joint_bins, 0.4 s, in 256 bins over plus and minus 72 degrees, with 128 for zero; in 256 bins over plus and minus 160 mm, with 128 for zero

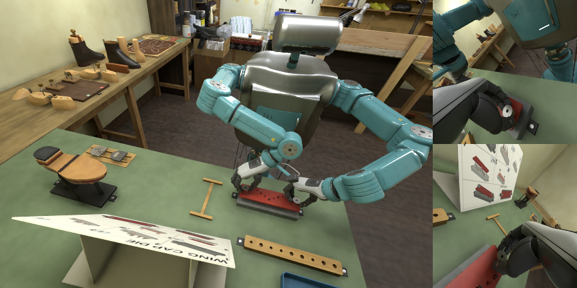R joints 111 6 -107 87 85 -108 153, 510 -82 916, 0 0 -100, 25 -97 0, 22, tips 16 27 125, 24 63 125, 7 65 125. L joints 100 31 -93 79 125 -74 -74, 510 97 916, 0 0 -100, 43 90 0, 21, tips 12 -29 124, 24 -65 125, 7 -65 125. Torso joints 235. Base. Camera 939 -107 1478, -73 -15 -66, -25 97 6

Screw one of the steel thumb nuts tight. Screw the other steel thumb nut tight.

136 148 122 164 99 158 81 74 127 126 127 128 130 128 128 130 128 146 145 105 166 92 178 224 71 128 130 128 128 127 128 128 126 128 127 128 128 128
